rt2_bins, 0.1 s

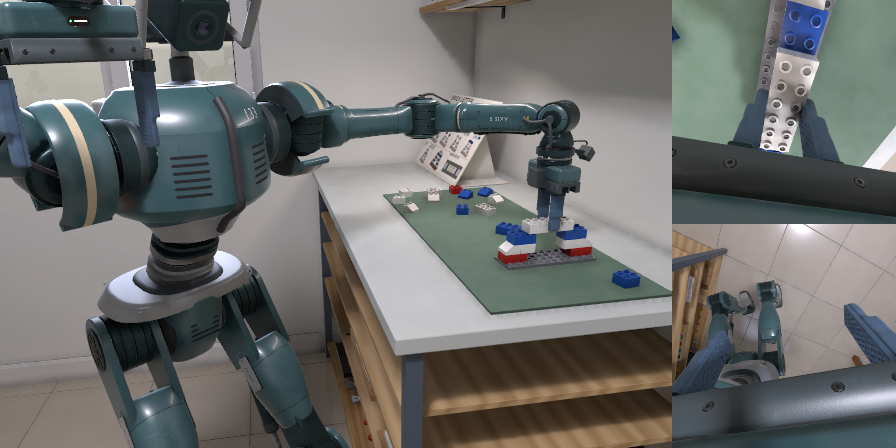R 314 -274 1194, 0 0 -100, 0 -100 0, 110. L 429 548 929, 0 0 -100, 81 -58 0, 31. Base. Camera 827 -465 1266, -67 68 -31, 72 69 -4

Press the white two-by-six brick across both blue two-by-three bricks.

0 128 128 128 128 128 128 0 128 127 127 125 130 128 254 128 128 128
